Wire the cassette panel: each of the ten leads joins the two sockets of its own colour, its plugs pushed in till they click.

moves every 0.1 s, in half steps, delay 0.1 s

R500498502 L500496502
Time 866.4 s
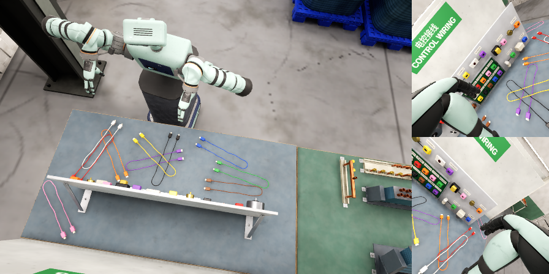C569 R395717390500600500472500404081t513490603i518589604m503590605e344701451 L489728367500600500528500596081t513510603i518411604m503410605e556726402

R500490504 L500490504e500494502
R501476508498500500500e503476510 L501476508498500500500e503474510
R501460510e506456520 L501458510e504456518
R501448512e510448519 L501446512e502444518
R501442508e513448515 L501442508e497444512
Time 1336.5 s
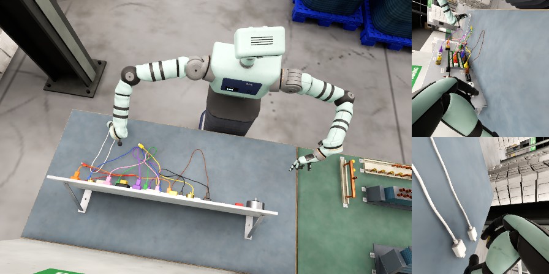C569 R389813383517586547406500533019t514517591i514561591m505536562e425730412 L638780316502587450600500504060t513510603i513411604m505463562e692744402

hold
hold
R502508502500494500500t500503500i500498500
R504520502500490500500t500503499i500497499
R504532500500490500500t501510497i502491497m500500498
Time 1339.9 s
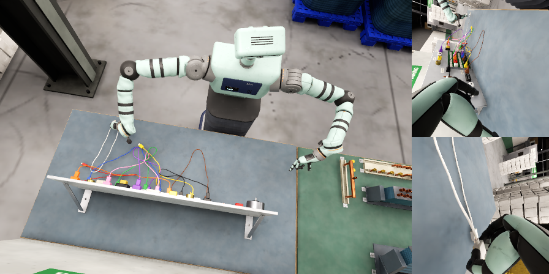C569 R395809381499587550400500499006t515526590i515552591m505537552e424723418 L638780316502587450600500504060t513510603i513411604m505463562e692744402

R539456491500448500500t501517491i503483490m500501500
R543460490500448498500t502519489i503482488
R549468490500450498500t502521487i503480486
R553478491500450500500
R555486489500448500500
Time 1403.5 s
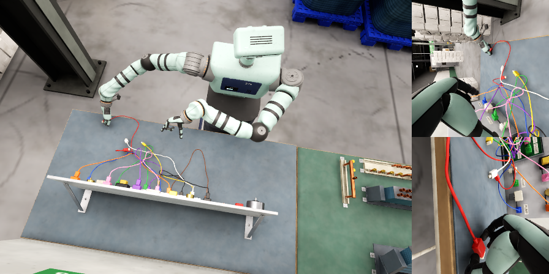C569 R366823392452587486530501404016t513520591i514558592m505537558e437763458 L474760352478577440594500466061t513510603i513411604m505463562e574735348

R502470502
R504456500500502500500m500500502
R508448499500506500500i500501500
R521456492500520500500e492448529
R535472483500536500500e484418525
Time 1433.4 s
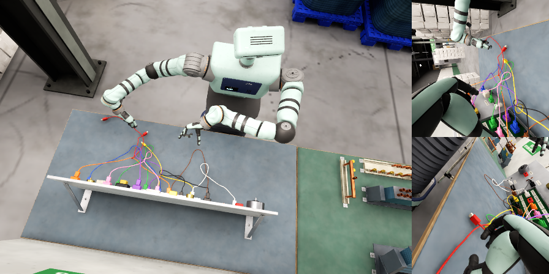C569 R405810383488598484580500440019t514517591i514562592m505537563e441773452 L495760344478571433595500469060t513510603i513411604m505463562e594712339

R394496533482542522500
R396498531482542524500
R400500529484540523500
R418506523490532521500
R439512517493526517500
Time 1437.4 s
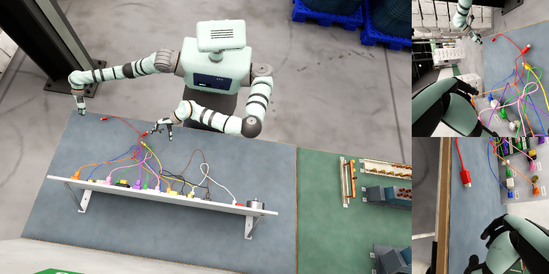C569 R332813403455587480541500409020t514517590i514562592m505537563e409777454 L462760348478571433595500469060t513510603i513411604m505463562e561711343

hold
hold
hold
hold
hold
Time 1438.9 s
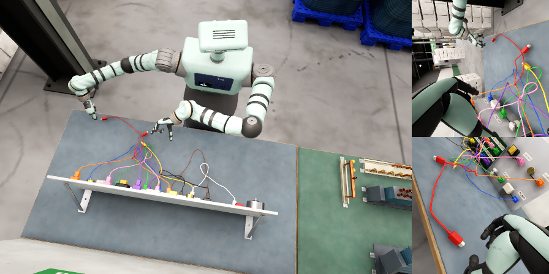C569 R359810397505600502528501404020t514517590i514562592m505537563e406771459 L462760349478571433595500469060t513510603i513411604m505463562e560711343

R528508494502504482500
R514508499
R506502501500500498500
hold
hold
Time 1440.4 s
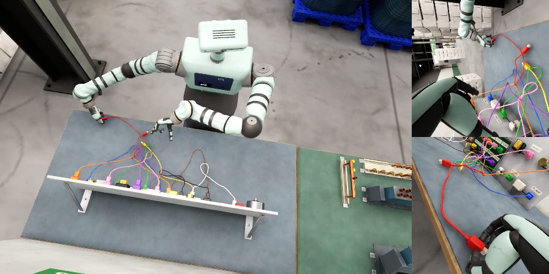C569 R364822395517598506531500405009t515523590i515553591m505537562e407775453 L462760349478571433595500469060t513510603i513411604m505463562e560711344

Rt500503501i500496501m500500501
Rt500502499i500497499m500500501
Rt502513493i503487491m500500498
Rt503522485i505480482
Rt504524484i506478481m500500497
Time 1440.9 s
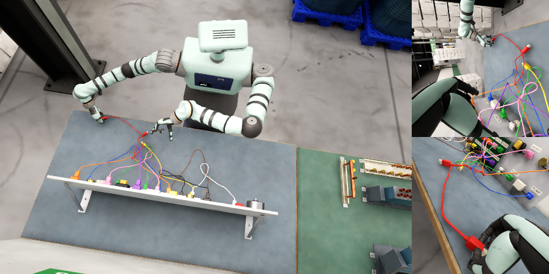C569 R364822396517598506531500405002t515527589i515548591m505536560e407775453 L462760349478571433595500469060t513510603i513411604m505463562e560711344

Rt504526482i506476480m500500497
hold
Rt503526481i506476479m500500497
Rt503526480i506476478
hold
Rm500500498
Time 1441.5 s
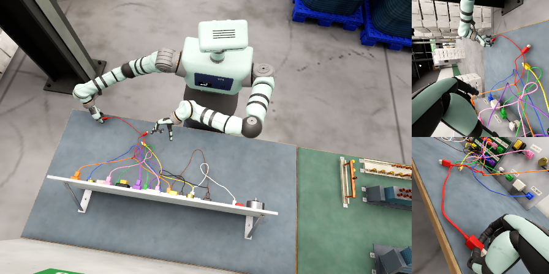C569 R364822395517598506531500405002t516528590i516548592m505537556e407775453 L462760349478571433595500469060t513510603i513411604m505463562e560711344

hold
R500496502
R496492502m500501498
R484484505500504500500
R471480513500512500500
R456482522500522500500
R442486531500536502500
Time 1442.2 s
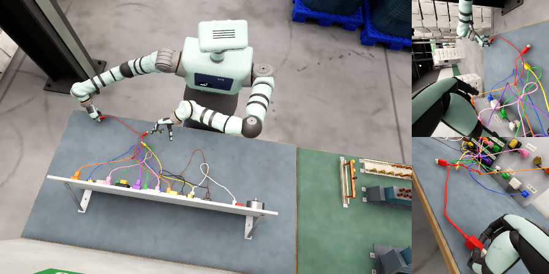C569 R360820397517598505527500404002t516528591i516548592m505538553e406773453 L462760349478571433595500469060t513510603i513411604m505463562e560711344

R435490538500546502500
R433492542500550502500
R444494545500552502500
R466494549500554502500
R490496553500554502500
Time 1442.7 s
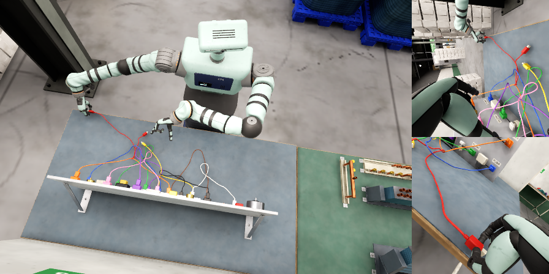C569 R342818406518598498485500401002t516528591i516548592m505538553e404769455 L462760349478571433595500469060t513510603i513411604m505463562e560711344

R513496557500554502500
R529494560500554500500e563524579
R537494561500552500500
R537496561500552500500
R537496559498552500500
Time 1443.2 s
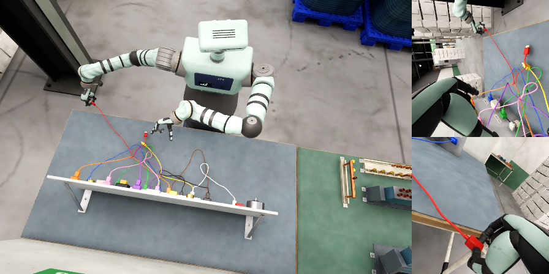C569 R345817421514599490438501422002t516528591i516548592m505538553e418774476 L462760349478571433595500469060t513510603i513411604m505463562e560711343

R535496557498550500500
R533494553500546500500e561514533
R526494542500536500500
R518496529500524500500
R511498515500514500500
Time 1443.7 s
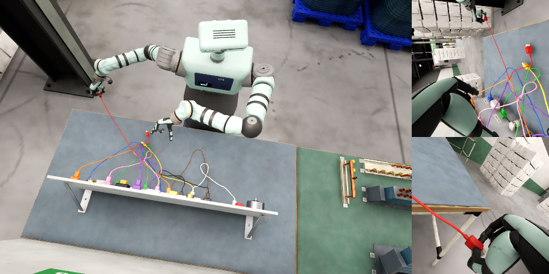C569 R354817436507599485410500456002t516528591i516548592m505538553e435777488 L462760349478571433595500469060t513510603i513411604m505463562e560712343

R504498506
hold
hold
R502496502
R503496506i506475477
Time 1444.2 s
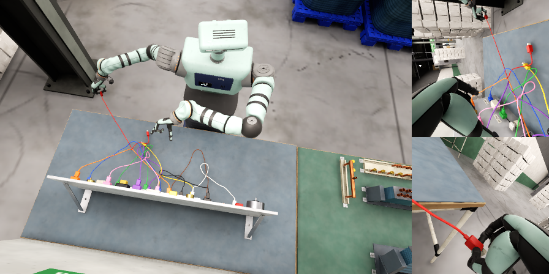C569 R355817438506599485408500462002t516528591i516548592m505538553e438778489 L462760349478571433595500469060t513510603i513411604m505463562e560711344

R501498510
R499498512500502500500
R499496512
R499496514
R499496514
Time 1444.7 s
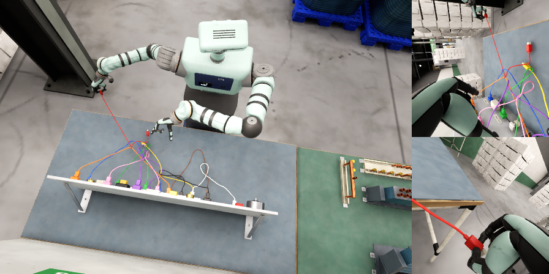C569 R354817440506599484407500462002t516528591i516548592m505538553e438777490 L462760349478571433595500469060t513510603i513411604m505463562e560711344

R501496514
R501498512
R499498512500502500500
R499496514
R499496514
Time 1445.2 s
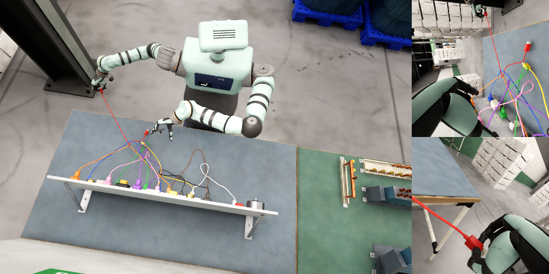C569 R354817443506599485407500463002t516528591i516548592m505538553e439776491 L462760349478571433595500469060t513510603i513411604m505463562e560711344

R499496512
R499496514
R499496514
R501498514500502500500
R501498514
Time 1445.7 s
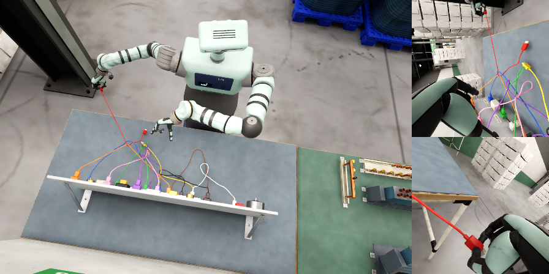C569 R353817446506599485407500463002t516528591i516548592m505538553e439775492 L462760349478571433595500469060t513510603i513411604m505463562e560711344

R499496514
R499496514
R499498512
R499498512
R499496512500502500500
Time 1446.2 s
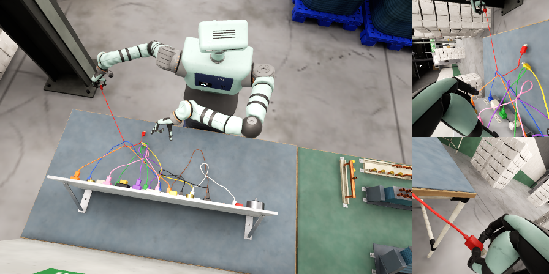C569 R352817450506599485407500464002t516528591i516548592m505538553e439774493 L462760349478571433595500469060t513510603i513411604m505463562e560711344

R501496512
R501496514
R499496514
R499496514
R499496512
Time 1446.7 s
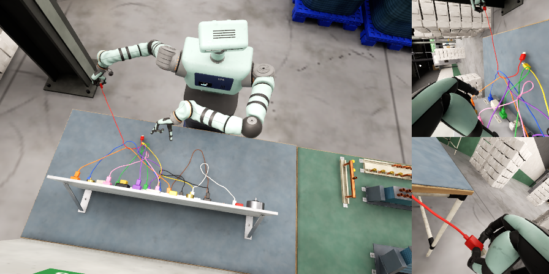C569 R352817453506599485406500465002t516528591i516548592m505538553e440774494 L462760349478571433595500469060t513510603i513411604m505463562e560711344

R501498512500502500500
R501498512
R501496512
R499496512t502525481i506475476
R499496512
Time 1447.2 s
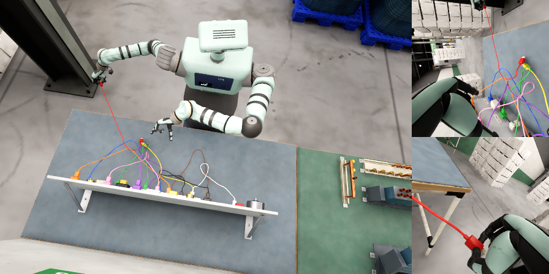C569 R352817456506599485406500465002t516528591i516548592m505538553e440773494 L462760349478571433595500469060t513510603i513411604m505463562e560712343

R499496512500502502500
R501496514
R501498514
R499498512
R499496512
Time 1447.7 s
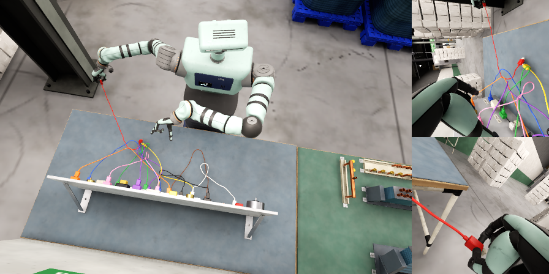C569 R351817459505599485406500466002t515528591i516548592m505538553e440773495 L462760349478571433595500469060t513510603i513411604m505463562e560712343

R499496512
R501496512
R501496512500502500500
R501496512
R501496512
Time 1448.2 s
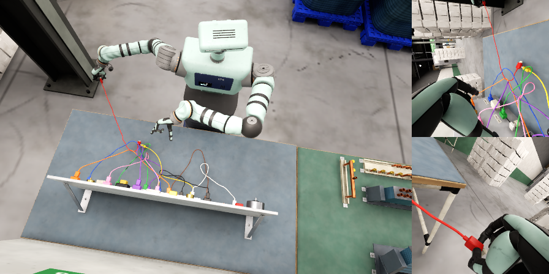C569 R350817462505599485406500467002t515528591i516548592m505538553e440772495 L462760349478571433595500469060t513510603i513411604m505463562e560712343

R499498512e500504496
R499498512
R501496512
R501496514500502500500
R499496514
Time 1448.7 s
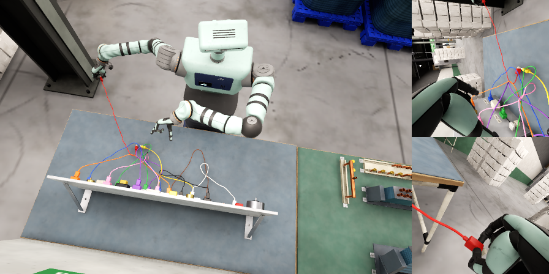C569 R350817465505599485406500467002t515528591i516548592m505538553e441772495 L462760349478571433595500469060t513510603i513411604m505463562e560711344

R499496512
R501496510
R501496512
R499498512
R499498512
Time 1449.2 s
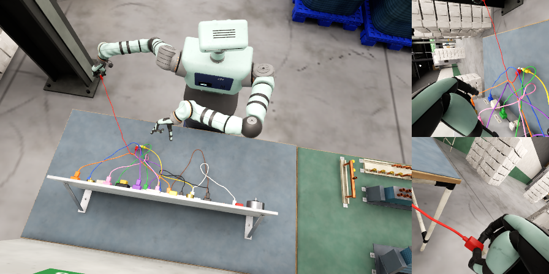C569 R349817468505599485405500468002t514528591i516548592m505538553e441771496 L462760349478571433595500469060t513510603i513411604m505463562e560711343

R501496512500502500500
R501496512
R499496512
R499496512
R499496514
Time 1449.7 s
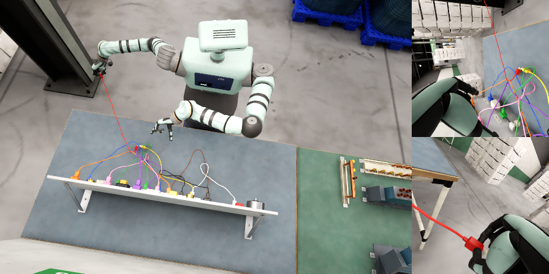C569 R349817471505599485405500469002t514528590i516548592m505538553e440770496 L462760349478571433595500469060t513510603i513411604m505463562e560711343

R499496514500502502500
R501496512
R501496512
R501496512
R501498512
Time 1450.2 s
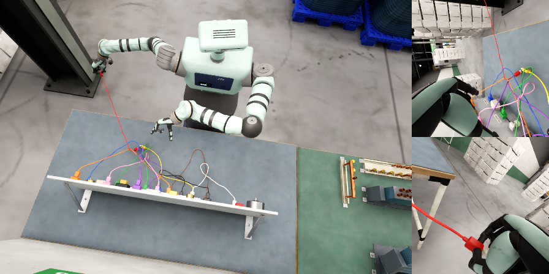C569 R348817474504599485405499469002t514528590i516548592m505538553e440770496 L462760349478571433595500469060t513510603i513411604m505463562e560711343

R499498512
R499496514
R499496514502502500500
R501496512
R501496508
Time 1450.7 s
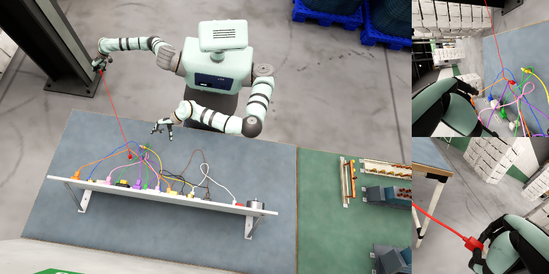C569 R347817477504599485405500470002t514528590i516548592m505538553e440769497 L462760349478571433595500469060t513510603i513411604m505463562e560711343

hold
hold
hold
hold
hold
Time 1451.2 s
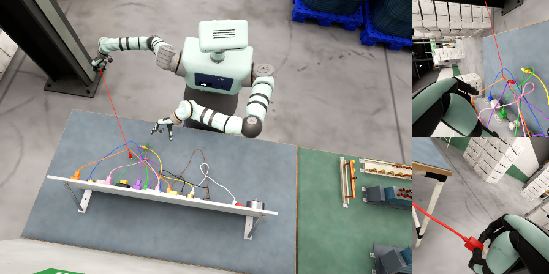C569 R347817478504599486405500470002t514528590i516548592m505538553e440769497 L462760349478571433595500469060t513510603i513411604m505463562e560711343

hold
hold
hold
R503496506
R503496512
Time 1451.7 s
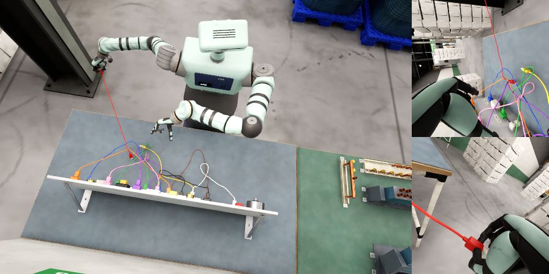C569 R347817478504599486405500470002t514528590i516548592m505538553e440769497 L462760349478571433595500469060t513510603i513411604m505463562e560711343

R505498514500502500500
R505498512
R503496512500502500500i506475475
R503496512
R503496512500502502500
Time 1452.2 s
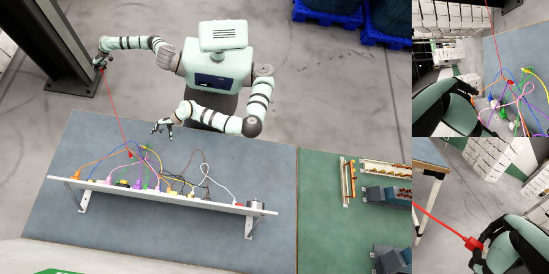C569 R348817481504599486404500472002t514528590i516548592m505538553e440769497 L462760349478571433595500469060t513510603i513411604m505463562e560711343

R503496512502504502500
R503496512
R503498512
R503498512500502500500
R505496514
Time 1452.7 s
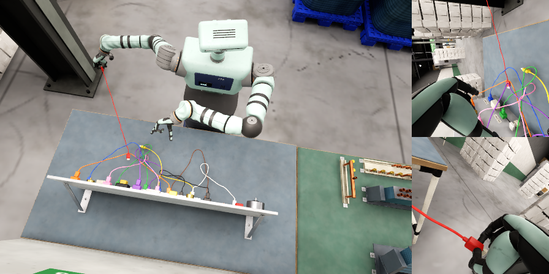C569 R348817484503599486404500473002t514528590i516548592m505538553e441768498 L462760349478571433595500469060t513510603i513411604m505463562e560711343

R505496514500502500500
R503496512
R503496512502502500500
R503496512
R503498512500502500500
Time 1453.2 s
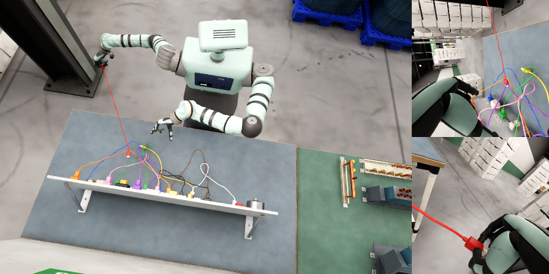C569 R349817487503599487403500475002t514528590i516548592m505538553e442768499 L462760349478571433595500469060t513510603i513411604m505463562e560711343

R503498514500502502500e502508496
R503496514500502502500
R505496512500502500500
R505496512502502500500
R503498512502502500500
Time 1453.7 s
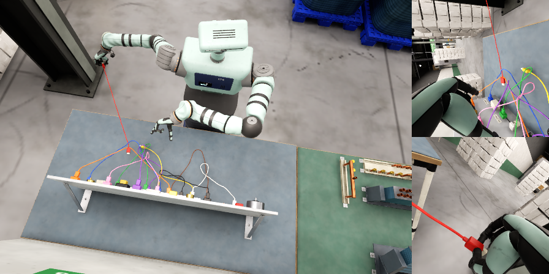C569 R349817490503599487403500477002t514528590i516548592m505538553e443768499 L462760349478571433595500469060t513510603i513411604m505463562e560712343

R503498512500502500500
R503496514500502500500
R503496514
R503496512502502500500
R503496510502504502500
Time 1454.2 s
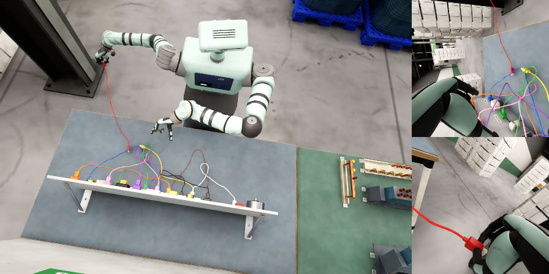C569 R349817494503599488402500479002t514528590i516548592m505538553e443768499 L462760349478571433595500469060t513510603i513411604m505463562e560712343

R503496510
R503496512500502500500t505525482i507475474
R503496512
R503496512500502500500
R505496512
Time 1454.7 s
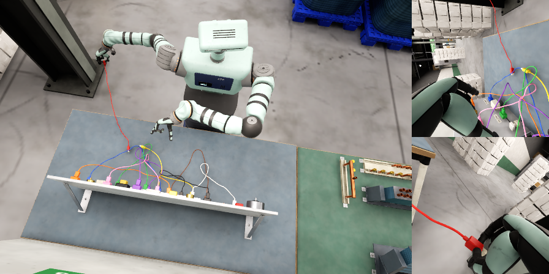C569 R350817497502599489402500481002t515528591i515548592m505538553e443767500 L462760349478571433595500469060t513510603i513411604m505463562e560712343

R505498512500502500500
R503498512
R503496512502502502500
R503496512
R505496512500502500500
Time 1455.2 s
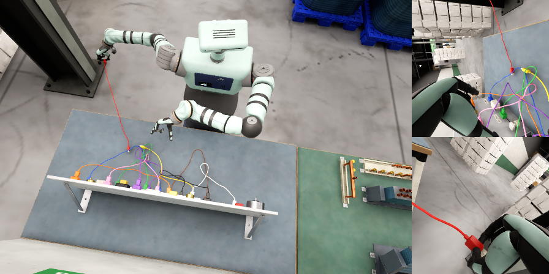C569 R350817500501599490402500483002t516528591i515548592m505538553e444767500 L462760349478571433595500469060t513510603i513411604m505463562e560712343

R505496512500502500500
R503498512502502500500
R503498512502502500500
R503496512500502500500
R503496512500502500500
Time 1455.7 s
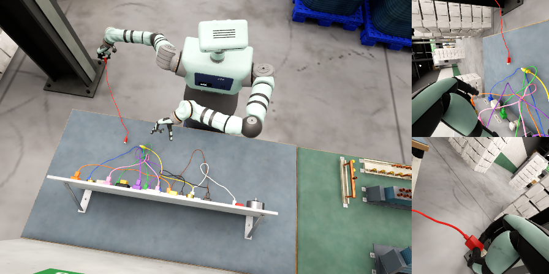C569 R351817503501600491401500485002t516528591i515548592m505538553e444766501 L462760349478571433595500469060t513510603i513411604m505463562e560712343

R503496512
R505496512500502502500
R505496512500504502500
R503496512
R503498508
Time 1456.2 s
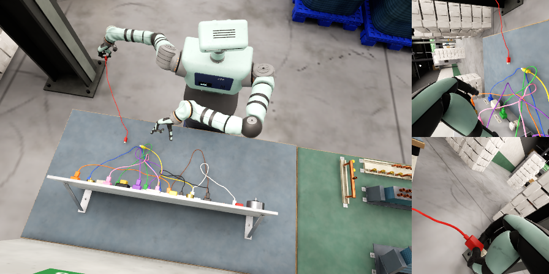C569 R351817506501600491401499487002t516528591i515548592m505538553e445766501 L462760349478571433595500469060t513510603i513411604m505463562e560712343

hold
hold
hold
R501484490502494502500t503525483i507476476 Lt500492500i500505501
R498466476500488504500t502523484i506477477 Lt500488497i500510499
R496444456499478506500t502522485i506477478 Lt500485491i500511495
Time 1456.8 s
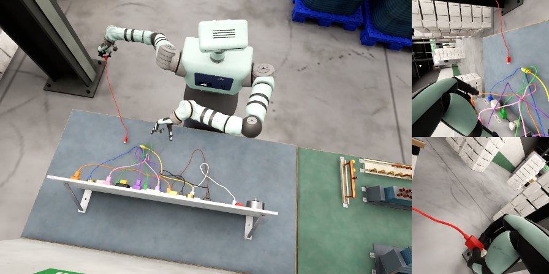C569 R351815505500600492401499484002t516528591i515548592m505538553e445765502 L462760349478571433595500469054t513506604i513414605m505463562e560712343

R493426438499468510500t502522486i506478479 Lt500487487i500512488
R492414428497462512500t501521487e489482507 Lt500489490i500511488
R492408424495458512500i505479480e478480504 Lt500490494i500510492
R489404423495458510500e472474502 Lt500496499i500500499
R489406423495458510500 Lt500494498i501507498m500500499
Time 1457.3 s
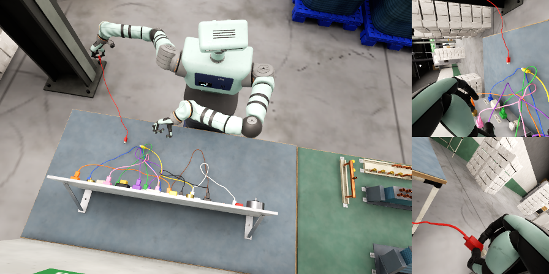C569 R349796489494599489411490456002t515528591i516548592m505538553e444761504 L462760349478571433595500469027t513488591i513433592m505463562e560712343

R491410420493458511500t502521488i505479481 Lt500499499i500503499m500501500
R495414418491458511500 Lt500498499i500502499
R506430411489458509500 Li500503500
R516448402489460509500 Lt501491498i502512496m500500498
R523462396489460509500 Lt500499500i500502500m500499500
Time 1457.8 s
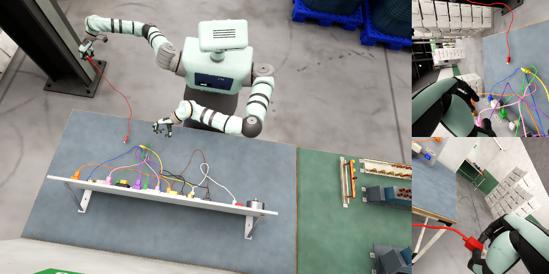C569 R347774465491597480436478426002t515528591i516548592m505538553e434753503 L462760349478571433595500469021t513483590i513437591m505464562e560711343

R531472389489458507500 Lt501493499i501506498m500500499
R532478387486458505500 Lt500504501i499495502m500500501
R533480389486458503500 L504498502
R531478389486458503500e454518458 L516502499502502504500
R530478387486460501500e448516450 L532506495507504509500
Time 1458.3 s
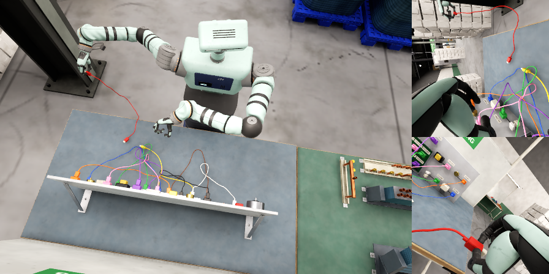C569 R355766434495594467471467410002t515527591i516547592m505538553e425755496 L462760349478571433595500469016t513481590i514440591m505464562e560712343

R532478385486460501500 L559512489513506517500
R534476387486458499500 L583520481518510525500
R541478392486458499500 L600526477523512530500
R548482402488460497500 L608530477525512530500
R565486416488460497500 L611532479527514530500
